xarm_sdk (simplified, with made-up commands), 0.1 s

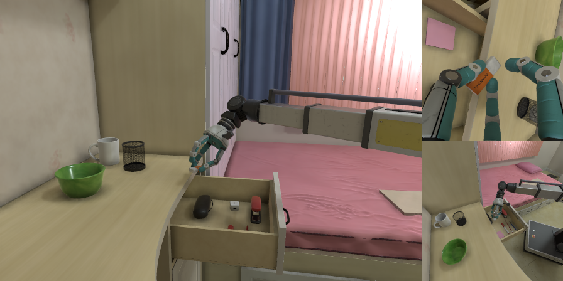R 752 307 829, -4 74 -67, 77 45 45, 30, tips 0 -20 151, 25 14 147, -18 9 151. Camera -18 810 1147, 78 -57 -25, -58 -81 0
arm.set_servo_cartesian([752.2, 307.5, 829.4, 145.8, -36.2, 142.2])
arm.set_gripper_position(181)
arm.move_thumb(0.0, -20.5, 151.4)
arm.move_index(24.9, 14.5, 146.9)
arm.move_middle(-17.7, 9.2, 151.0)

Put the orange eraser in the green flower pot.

arm.set_servo_cartesian([752.2, 307.4, 855.1, 146.8, -35.5, 141.6])
arm.set_gripper_position(92)
arm.move_thumb(0.0, -16.8, 150.3)
arm.move_index(24.7, 14.5, 147.3)
arm.move_middle(-14.1, 5.4, 149.3)
